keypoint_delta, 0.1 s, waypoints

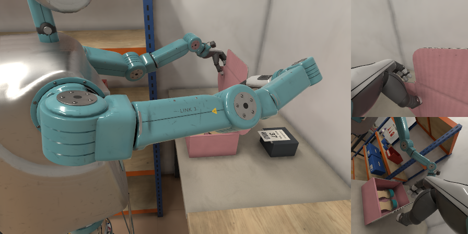R 261 376 711, -3 94 34, -64 -28 71, 59, tips 15 10 124, 21 84 125, 4 84 125. L 237 378 1056, 53 83 -17, -49 14 -86, 57, tips 15 -11 124, 21 -82 126, 4 -83 125. Base. Camera 664, 0 52 85, 100 0 0

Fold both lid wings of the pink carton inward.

R499518500496503491508497509t500499500i500500500m500500500 L501518498506500506498500510t500500500i500499500m500499500 B500500500
